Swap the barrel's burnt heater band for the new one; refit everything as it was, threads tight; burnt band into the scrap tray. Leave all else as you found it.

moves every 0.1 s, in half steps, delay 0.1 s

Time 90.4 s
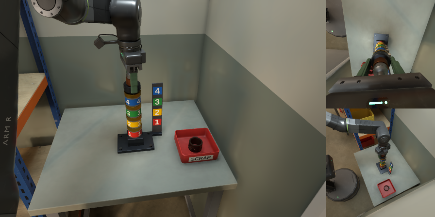C534 R475589408500600500477500597056e451497325

R498498498500622500500
R498498498500622500500
R498498498500622500500
R498498498500622500500
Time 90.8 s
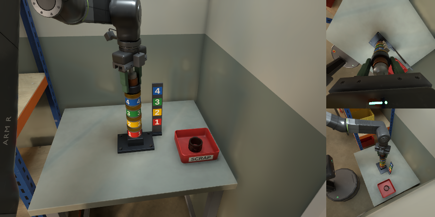C534 R475589408500600500562500579056e451497325

R498496498500612500500
R498496498500570500500
R498496498500526500500
hold
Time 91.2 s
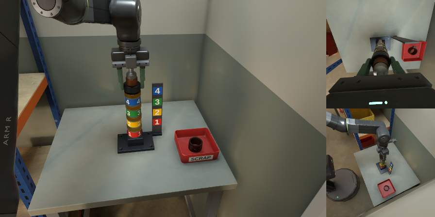C534 R475589408500600500599500516056e451497325

hold
R498500498500500500510
hold
hold
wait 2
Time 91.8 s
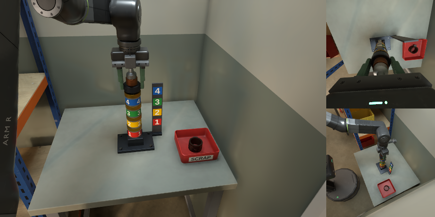C534 R475589408500600500599500514063e451497325

hold
R500496496500492500500
R500496498500450500500
R500498498500406500500
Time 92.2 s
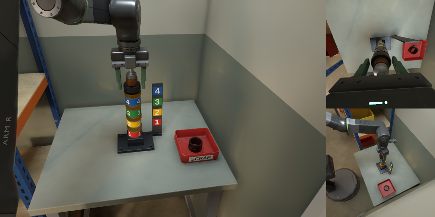C534 R475589408500600500598500520066e451497325

R500500498500384500500
R500498498500380500500
R500498498500378500500
R498498498500378500500
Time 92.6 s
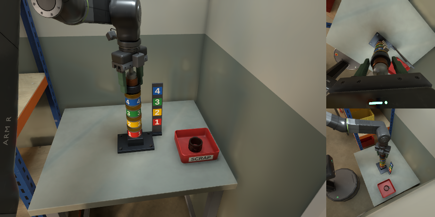C534 R475589408500600500550500587066e451497325

R498498496500380500500
R500498496500380500500
R500498498500378500500
R500498498500378500500
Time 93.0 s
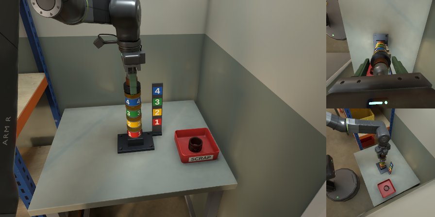C534 R475589408500600500463500593066e451497325

R498498498500380500500
R500498498500380500500
R500498498500378500500
R500500498500378500500
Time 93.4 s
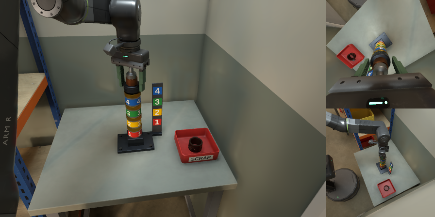C534 R475589408500600500404500529066e451497325

R498498498500380500500
R498498498500380500500
R500498498500378500500
R500498498500378500500
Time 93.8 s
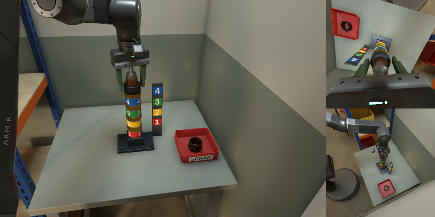C534 R475589408500600500417500444066e451497325

R500498498502380500500
R498498496502380500500
R500498496500378500500
R500498498500378500500
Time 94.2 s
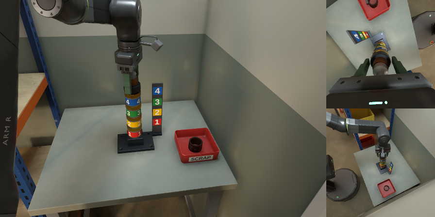C534 R475589408500600500492500400066e451497325

R500500500500380500500
R498498498502380500500
R498498498502378500500
R500498496500386500460
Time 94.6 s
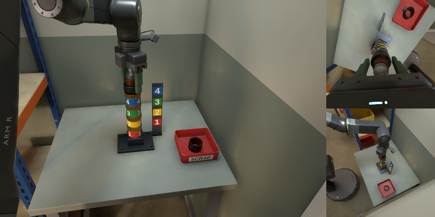C534 R475589408499600500573500432066e451497325

R500498498500428500460
R500498498500474500460
hold
R498498498502500500460
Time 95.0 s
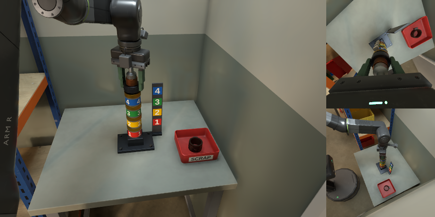C534 R475589408500600500595500469055e452497325

R498498498502500500490
R498498498500508500490
R498498498500550500490
R498498498500596500500
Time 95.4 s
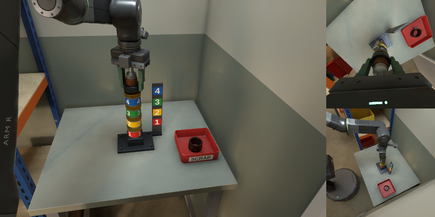C534 R475589408500600500593500463056e451497325

R498498498500618500500
R498498498500620500500
R498498498500620500500
R498498498500620500500
